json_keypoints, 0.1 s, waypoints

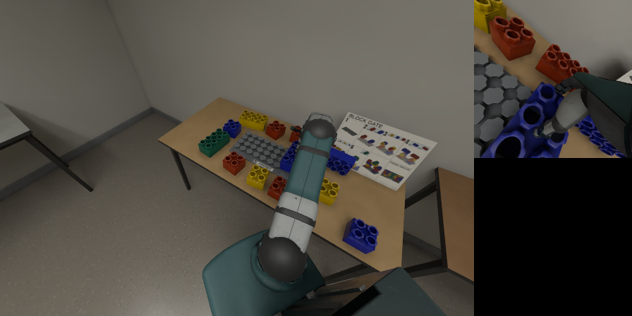R 535 -512 104, -4 23 -97, 51 -83 -21, 83, tips 15 -1 125, 21 97 126, 4 97 126. Base. Camera 12 140 856, 60 -27 -75, -41 -91 0
{"arm": {"points": [539.7, -539.1, 221.3, 509.0, -469.3, 115.4, 561.7, -554.8, 93.6], "thumb": [15.1, -0.9, 124.6], "index": [20.7, 96.6, 125.9], "middle": [3.7, 97.1, 125.5]}, "base": [0.0, 0.0, 0.000]}

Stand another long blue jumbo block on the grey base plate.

{"arm": {"points": [539.7, -538.3, 213.8, 512.4, -475.6, 105.7, 558.3, -548.8, 87.7], "thumb": [15.0, 15.0, 125.6], "index": [21.1, 84.9, 126.6], "middle": [3.9, 90.6, 125.4]}, "base": [-0.8, 0.0, 0.000]}
